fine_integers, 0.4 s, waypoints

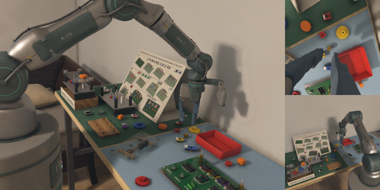R 668 201 888, -1 0 -100, 95 -30 -1, 27. Base. Camera 355 -786 1363, 10 93 -35, 100 -9 5
66771,20116,88792,-25290,-18538,42,2733,0,0,0

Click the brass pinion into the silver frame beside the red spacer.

66163,19914,86934,-28326,-13625,-9,2733,2,0,-1
